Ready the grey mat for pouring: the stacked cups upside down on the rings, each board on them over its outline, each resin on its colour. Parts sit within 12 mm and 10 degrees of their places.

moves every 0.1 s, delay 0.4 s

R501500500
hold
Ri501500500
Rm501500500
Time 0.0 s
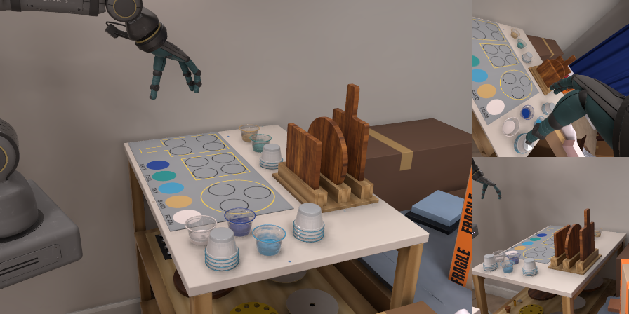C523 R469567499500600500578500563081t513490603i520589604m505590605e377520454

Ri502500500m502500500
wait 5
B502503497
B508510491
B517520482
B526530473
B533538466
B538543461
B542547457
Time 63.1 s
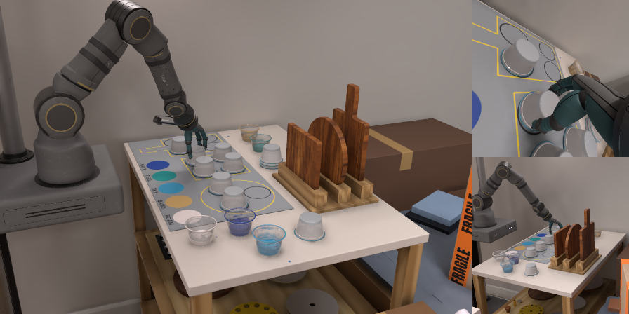C523 R470645608505600497546500589053t513507605i520572606m505572605e440537540

R500499499t500499500i500500501m500499500
R501498499i500501500m500501500
Rt500498500i500502500m500502500
R501497500t500498500i500503500m500503500
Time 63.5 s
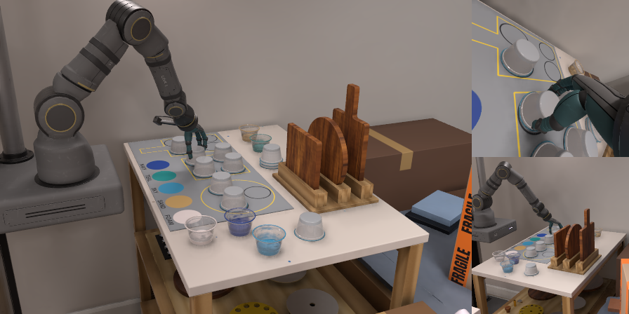C523 R470646608505600498546500589053t513507605i520572606m505572605e440537539

R500497500t500497500i500503500m500503500
R500491500t500496500i500504500m500506500
R500482499t500496500
R505472492i500503500
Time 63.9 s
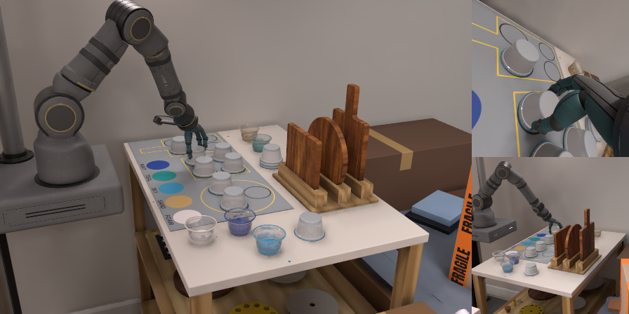C523 R470645608505600498546500589056t513505605i520574606m505573606e440537539

R514465480500501500500t500498500i500502500
R524466466500502500500i500501500
R533474452500503500500i499500500
R538484444500503500500i499500500
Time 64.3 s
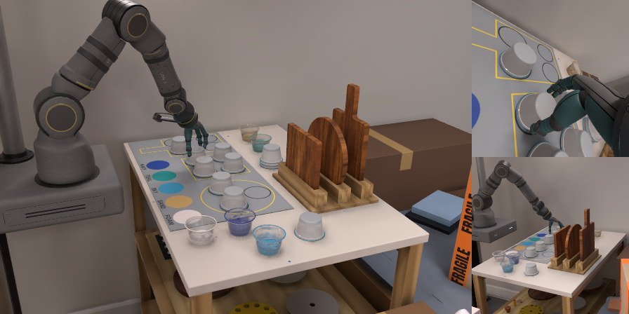C523 R470643608505600498546500589064t513501605i520578606m506578606e438535539

R541490439500503500500i500500499
R542493438500503500500e507500461
R543495437500503500500e506502465
R543496438500504500500e505503469
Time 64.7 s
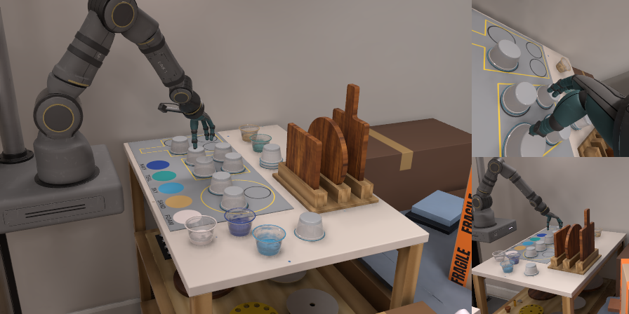C523 R475633600505600498547500588068t513499605i520579606m506580606e433529533

R543497437500504501500
R543498437500504500500
R543499437500503500500
R543500437500504500500
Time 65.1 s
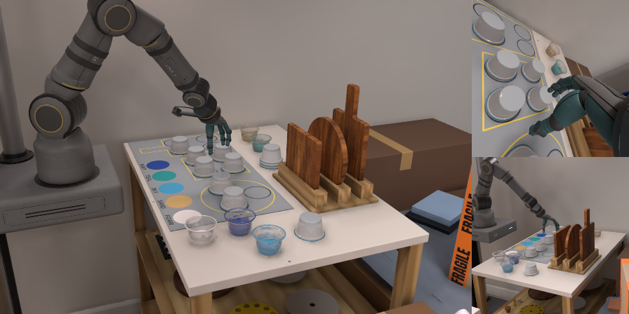C523 R490631580505600498550500586068t513499605i520579605m506580606e435529520

R543501437
R543502438500504500500
R543503438500504500500
R543504438500504500500
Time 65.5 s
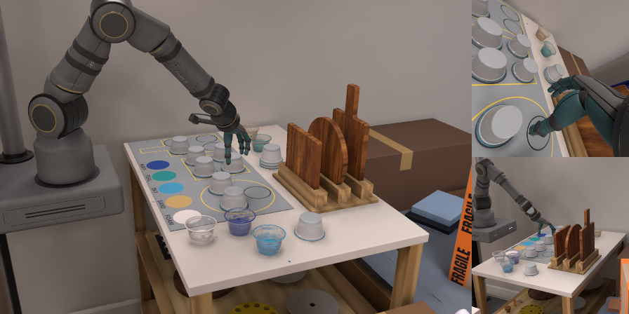C523 R503630561504600498554500584068t513499605i520579605m506580606e438531511

R543505438500504500500
R543506438499504500500
R543507438499504500500
R542508438
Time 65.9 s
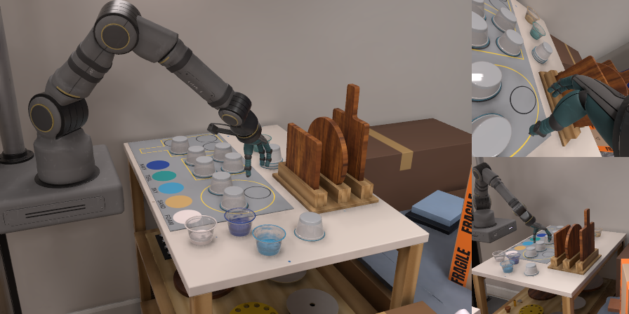C523 R517630542504600498557499582068t513499605i520579605m506580606e442535504

R542510439500503500500
R539510443500503500500
R535509451500503500500
R526506463
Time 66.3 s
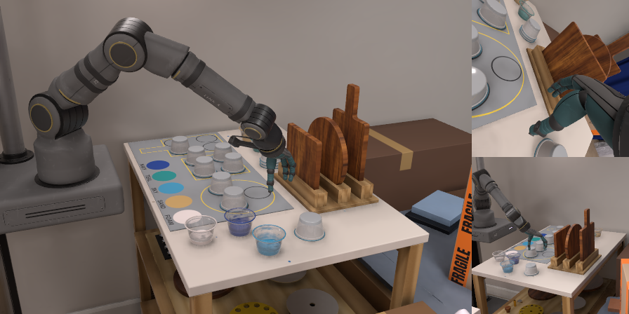C523 R530632523504600497560500580068t513499605i520579605m506580606e448543499

R515504478499502499500
hold
hold
hold
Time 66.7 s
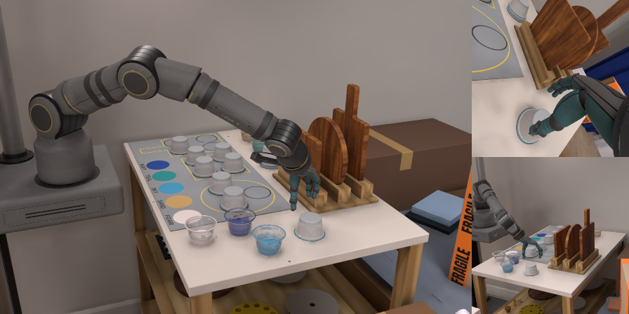C523 R542635506503600498562500578068t513499605i520579605m506580606e455556495

R501499500500500500500
hold
hold
hold
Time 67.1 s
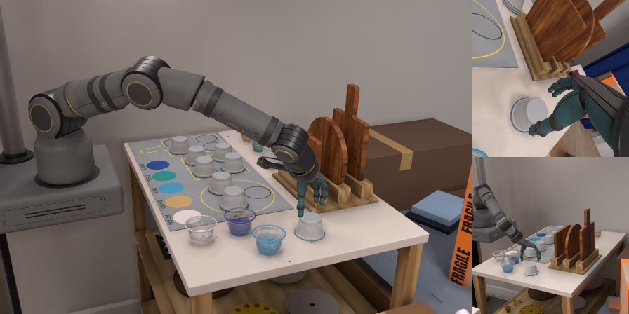C523 R545636502504600497563500577068t513499605i520579605m506580606e457562494

hold
R501510500
R501520501
R501529501
R501531501
R501523500
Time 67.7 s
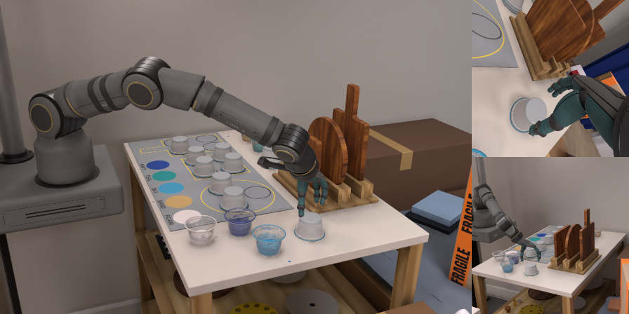C523 R545636502503600497563500577068t513499605i520579605m506580606e457562494

hold
hold
hold
hold
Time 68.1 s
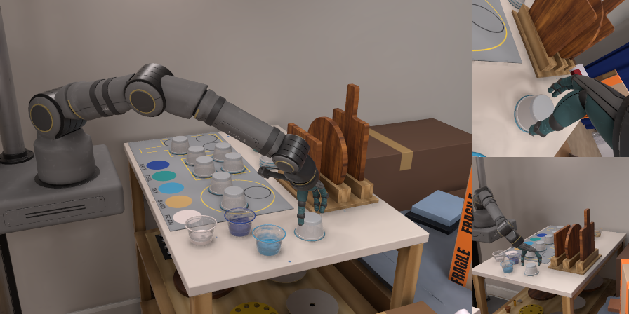C523 R546643502503600497563500577068t513499605i520579605m506580606e459566494

R500500500t500501500i500496500m500498500
Rt500507499i500491500m500492499
Rt500510499i500489500m500489499
Rt500510500i500494500m500493500
Rt500499500i500499500m500495500
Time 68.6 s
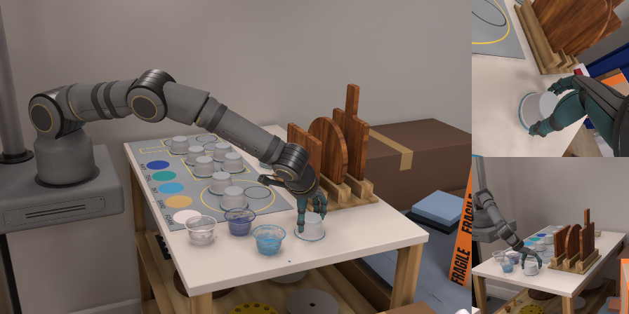C523 R546646502503600497563500577068t513499605i520579605m506580606e459568493

Rt500504500i499498500m500499500
Rt500508500i499496500m500497500
Rt500511500
R500497500i500495500m500497500
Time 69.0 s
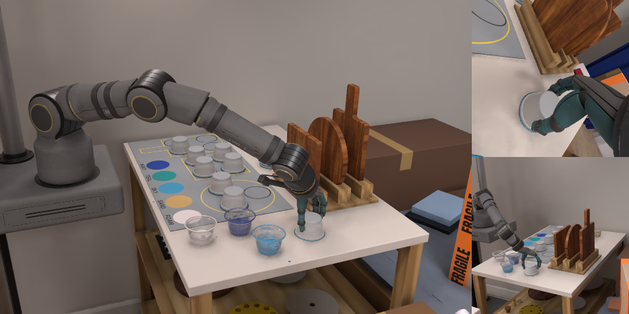C523 R546647502503600497563500577054t513505604i520571605m505572605e459568493

R500486500m500496500
R500471501
R498455504
R494446511
R487453528500499500500
R479466545
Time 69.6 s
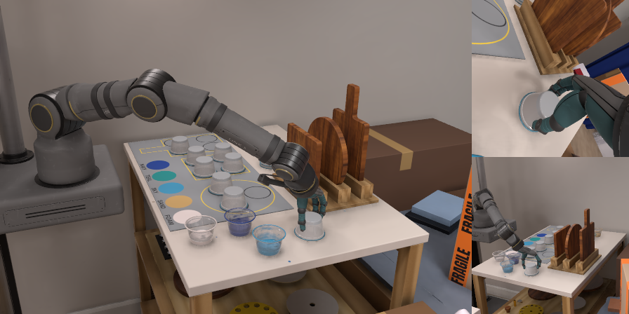C523 R546646502503600497563500577052t512506605i520571605m505572605e459568493

R472481559500498500500
R467491565500497500500
R464497568
R462500568500497501500
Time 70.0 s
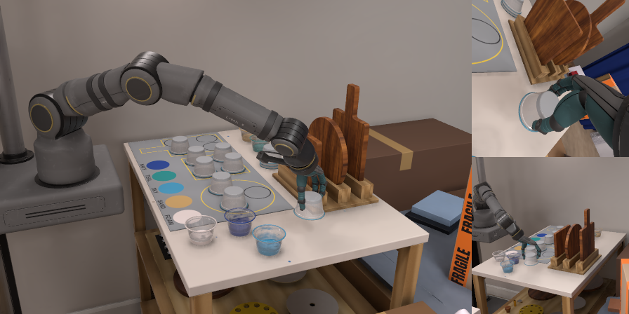C523 R544632505504600497563500577052t512506605i520571605m505571606e456558495

R461502568
R460505567500498501500
R461512562500497500500
R465520555
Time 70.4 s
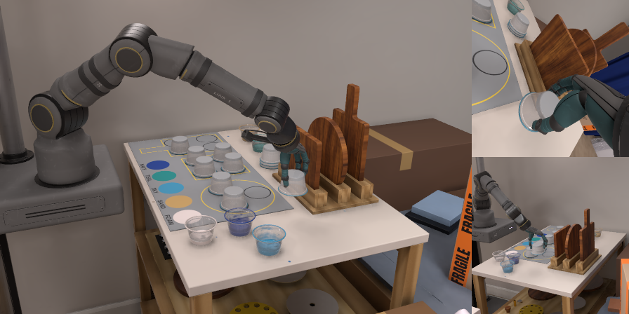C523 R535627524504600497561500579052t512506605i520571605m505571606e450545500

R474534540
R484545524
R492545511t502509500m500496499
R497536504
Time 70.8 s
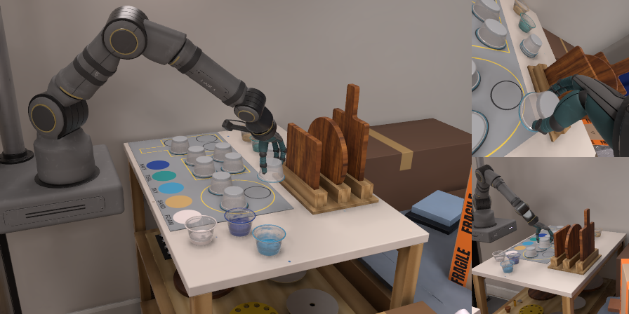C523 R523628544504600497560500580052t512506605i520571605m505571606e445538507

R499522501
hold
R500504500
hold
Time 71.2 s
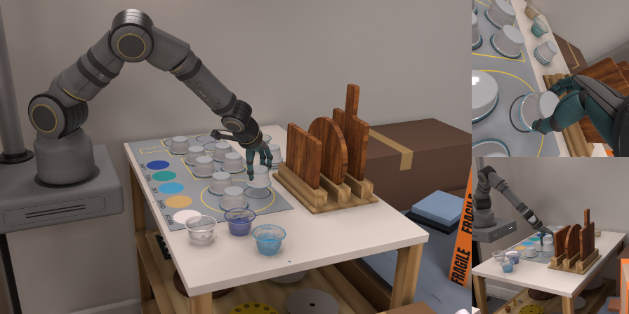C523 R516640554504600497558500581052t513506605i520571605m505571606e449541507

hold
Rt499509499
Rt499507500i499496500m500497500
Rt500502500i500499500m500499500
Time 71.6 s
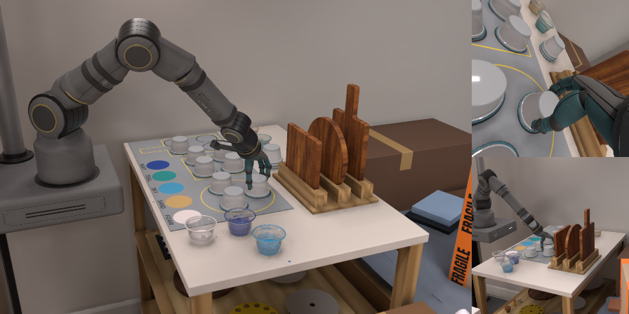C523 R516646555504600497558500581052t514506605i520571605m505571605e451545506

R500499500t501499500i500501500m500501500
R500498500t501499500i500502500m500501500
Rt501498500i500502500m500502500
R500497500t500498500i500503500m500503500
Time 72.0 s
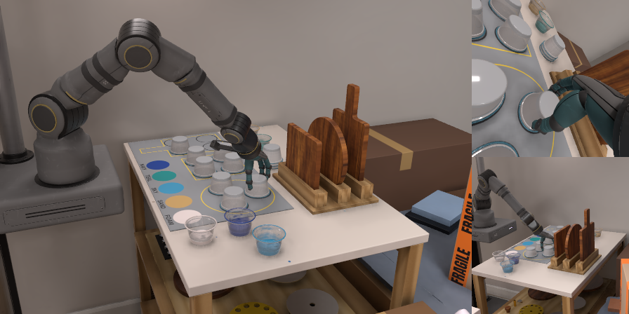C523 R516646555504600497558500581052t513506605i520571605m505571605e451545506

R500496500t500495500i500506500m500506500
R500486501t499495500i500506500m500506500
R501476504
R504468518
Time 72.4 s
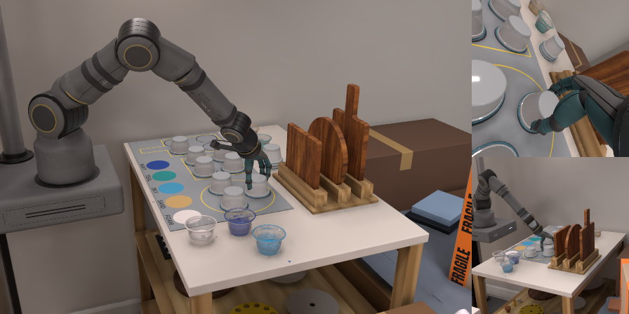C523 R516645555504600497558500581056t514504605i520573605m506573605e451545506

R508467534500501500500m500501500
R512474552500502500500
R516481564500503500500
R517488572500503499500
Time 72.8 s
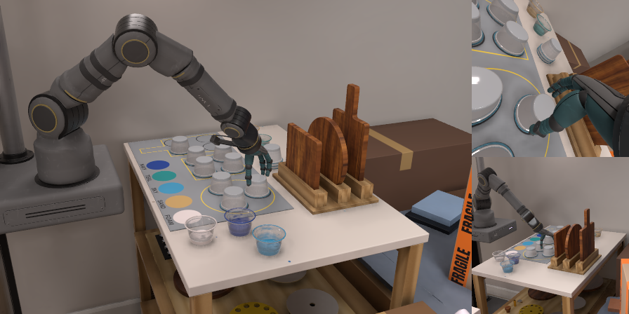C523 R516642555504600497558500581067t513499605i520579605m506579605e450543507

R518492575500503499500
R518495576499503499500
R519496574
R516497567499502498500
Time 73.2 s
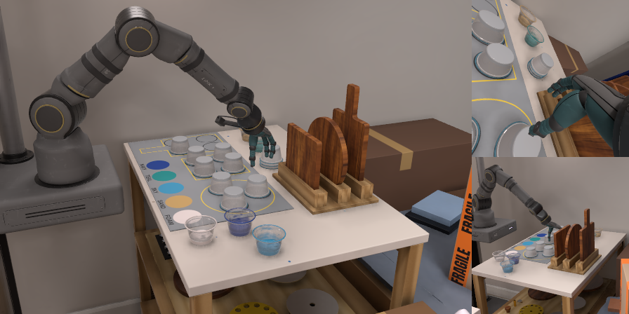C523 R520633570504600497560500580068t513499605i520579605m506579605e448540518

R513498556
R508498537
R505499520
hold
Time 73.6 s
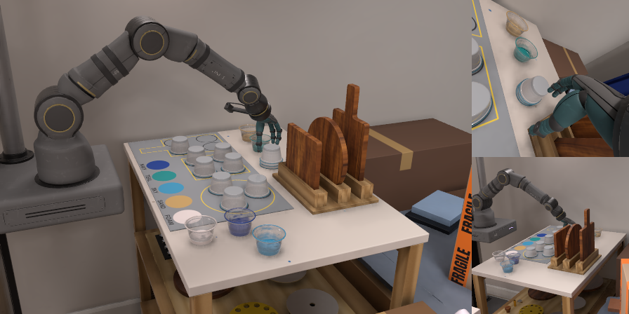C523 R525632590504600496562501578068t513499605i520579605m506579605e450546537

hold
hold
hold
hold
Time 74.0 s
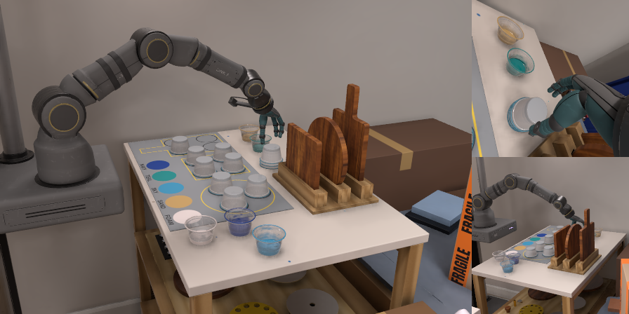C523 R528631605505600495563500578068t513499605i520579605m506579605e450553547

R500499499
R500499498
hold
R501499498
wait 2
R500499499
hold
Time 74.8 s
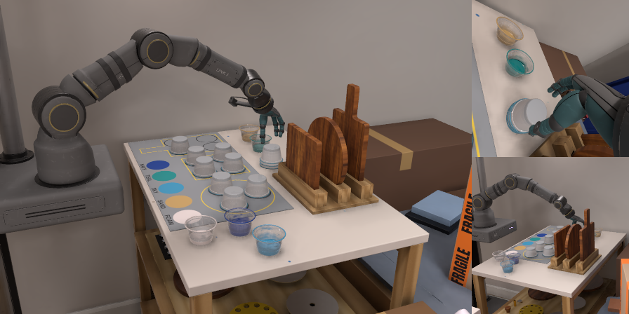C523 R528631605505600496563500578068t513499605i520579605m506579605e450554547

hold
R501510499
R502521498
R502530498
R501531499
R501523499
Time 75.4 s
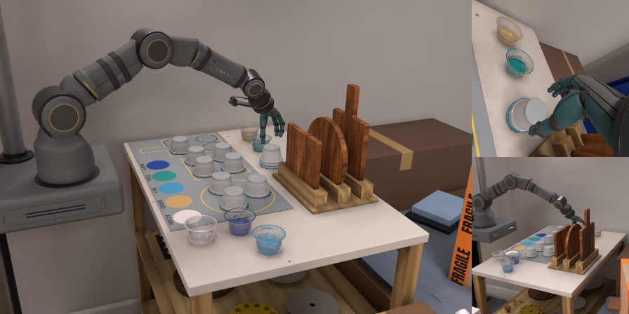C523 R528631605505600496563500578068t513499605i520579605m506579605e450553547

hold
R500506499
hold
hold
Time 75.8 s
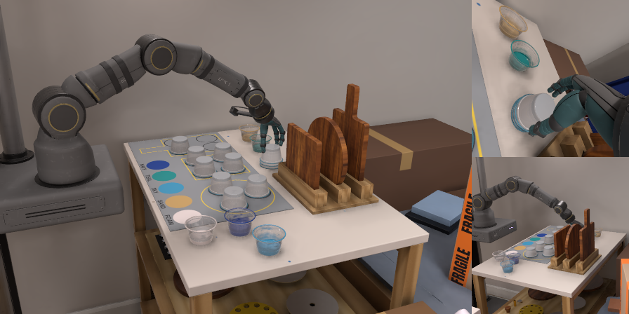C523 R529639605505600496563500578068t513499605i520579605m506579605e452557547

hold
hold
hold
Rt500505500i500494500m500495500
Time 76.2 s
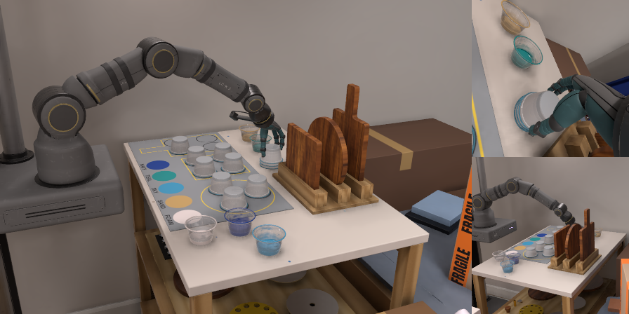C523 R529642605505600496563500578068t513499605i520579605m506579605e453559547

Rt500511500i500489500m500489500
Rt500512500m500489500
Rt500504500i500499500m500498500
Rt500507500i499498500m500499499
Rt500508500
R500492500t500508500i499495500m500496499e496496503
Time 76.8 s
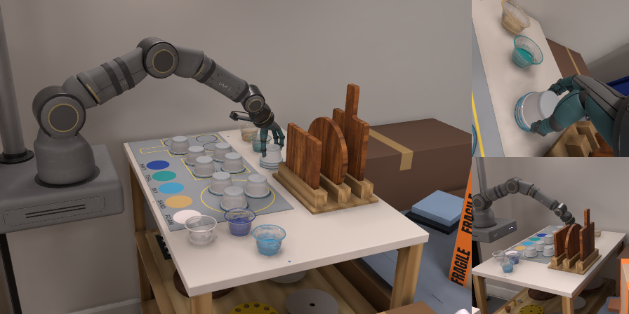C523 R529642605505600496563500578055t513505605i520572605m506573605e453559547

R501480500i500494500m500495500
R498466502t500507500
R494455507t500508500
R483456517500501500500
R471467529
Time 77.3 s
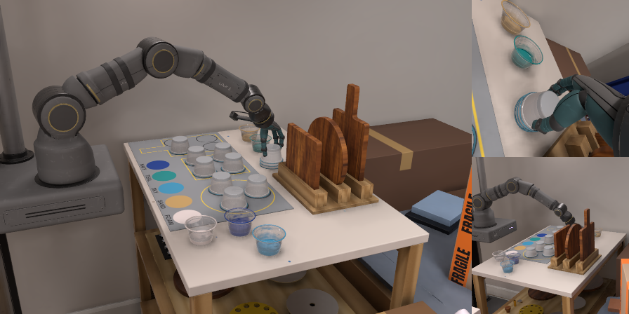C523 R529642605505600496563500578053t513507605i520572605m506572605e453559548

R461480541
R455490548
R452495551
R450498551
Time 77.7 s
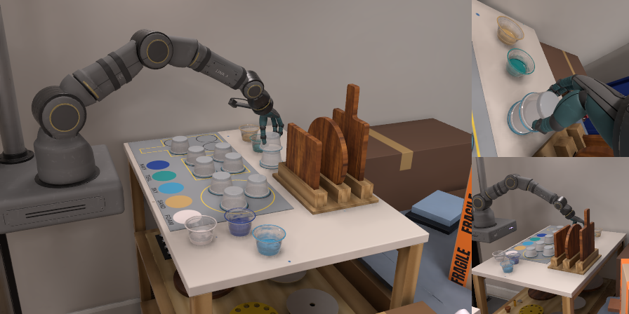C523 R527631607505600496563500577052t513506605i520571605m506571605e449553549

R450500551
R450501552500501500500
R450502552
R450502552
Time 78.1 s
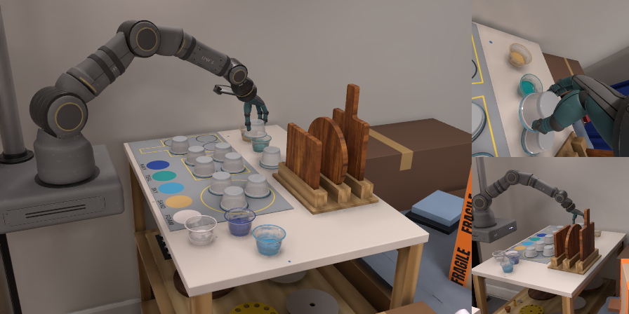C523 R515626620505600496564500577052t513506605i520571605m506571605e440549556

R449504552t502508500i499496500
R450505552
R452511549501501500500
R457519544
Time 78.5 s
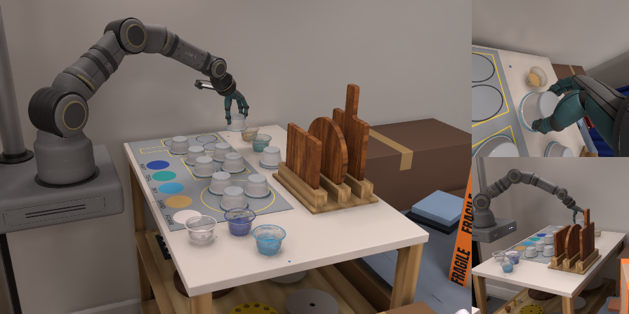C523 R499626636505600495564500577052t513506605i520571605m506571605e431550565

R466531534
R478542521
R489544511t499508500
R496538503
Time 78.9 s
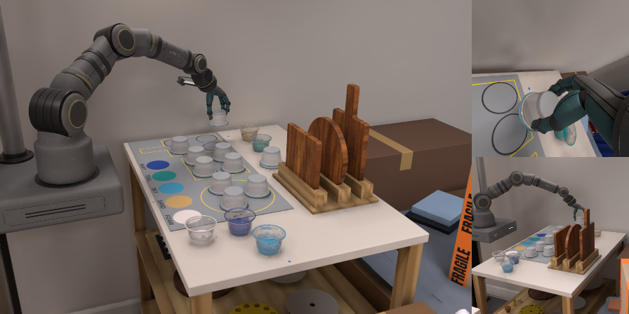C523 R485627650505600495565500576052t514506605i520571605m506571605e422556573

R499526501
hold
R500506499
hold
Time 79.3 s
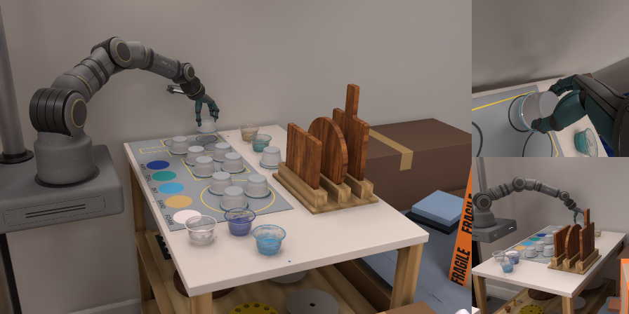C523 R475639661505600496565500576052t514506605i520571606m506571605e418566578

R500500499
hold
hold
Rt500504500i500498500m500498500
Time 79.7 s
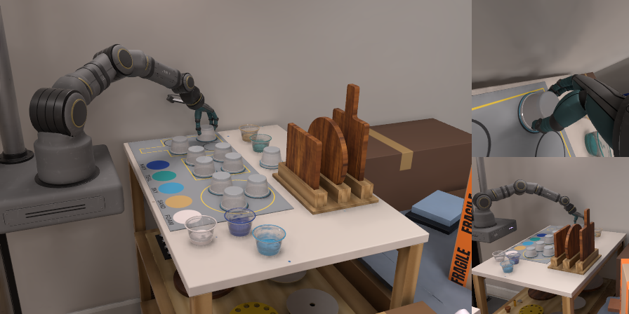C523 R474646661505600496565500576052t513506605i520571606m506571605e419570579

R501498499t501500500i500500501m500499500
Rt500499500i500501500m500501500
R501497499t500498500i500502500m500502500
R500497499t500498500i500502500m500503500
R500495499t500497500i500503500m500503500
R500488499t500495500i500506500m500507500
R502478498
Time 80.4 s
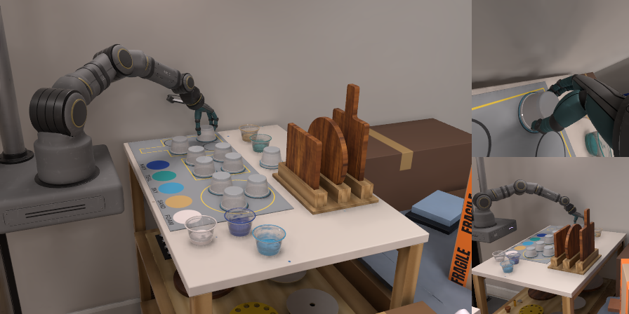C523 R474646661505600496565500576054t513505605i520572606m506572606e419570579

R510468490500502500500
R521462481500505500500
R533466469500508500500
R543475460500511500500
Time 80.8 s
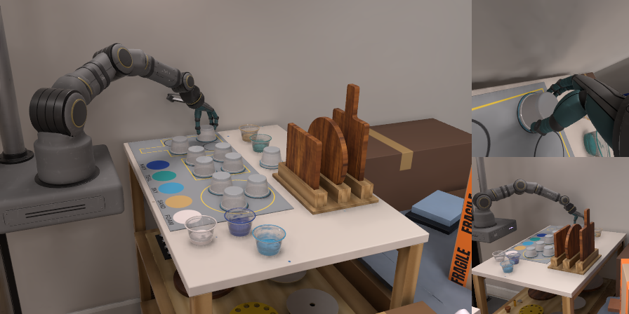C523 R474644661505600496565500576061t513502605i520575606m506576606e418569579

R548484454500512500500e512482488
R550489451500512500500e513485488
R550493450500512501500
R550495449500512500500
